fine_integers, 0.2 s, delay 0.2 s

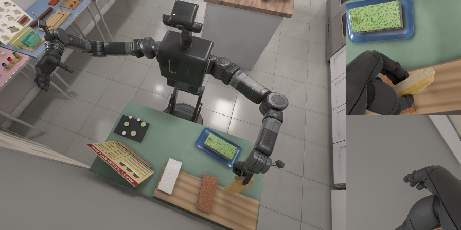R 478 -379 1473, 43 88 -18, 90 -43 5, 96, tips 15 -12 123, 21 106 124, 4 106 125, -13 107 122, -28 104 102. L 521 501 1121, 64 23 -73, 68 27 68, 12, tips 15 -32 124, 24 -59 126, 6 -59 126, -10 -41 64, -22 -39 59. Base. Camera 684 214 1993, -38 -17 -91, -37 93 -2
47836,-37877,147331,-16781,-11058,-14492,9600,1494,-1203,12306,2111,10565,12424,395,10633,12532,-1255,10669,12162,-2814,10437,10222,52124,50126,112144,14517,21281,8221,1158,1473,-3237,12429,2409,-5930,12559,641,-5861,12571,-964,-4055,6449,-2150,-3875,5878,0,0,0

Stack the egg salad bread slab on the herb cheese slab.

47787,-37878,147355,-16778,-11061,-14500,9600,1492,-1200,12307,2112,10562,12425,393,10631,12533,-1256,10666,12164,-2815,10434,10224,46597,50166,112157,11433,24103,8864,943,1473,-3326,12459,2391,-5814,12527,632,-5703,12513,-964,-4055,6549,-2129,-3874,5889,1,10,-2
